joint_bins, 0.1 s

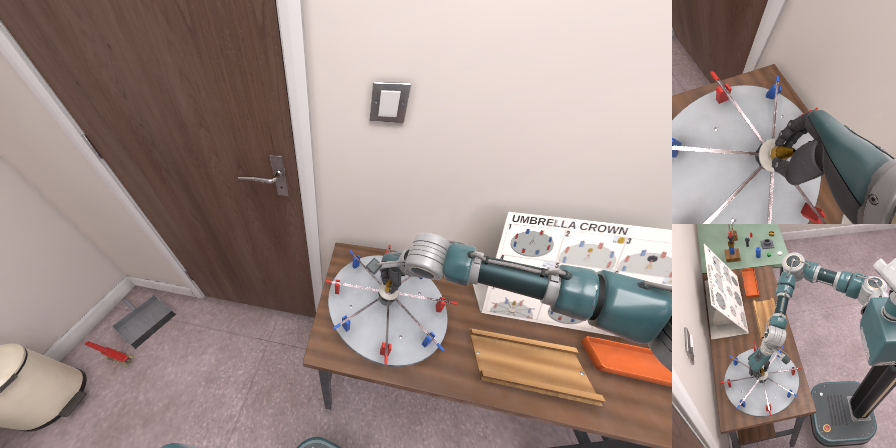R joints 88 33 -106 107 58 -56 56, 513 6 93, -13 -7 -99, 86 49 -15, 16, tips 16 31 124, 24 61 124, 6 63 124, -10 42 56, -22 42 51. Torso joints 658. Base. Camera 131 26 637, 70 26 -67, 34 -94 0

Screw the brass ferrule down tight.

124 121 132 127 123 102 171 5 128 128 128 128 128 128 128 128 128 128 128 128 128 128 128 128 128 128 128
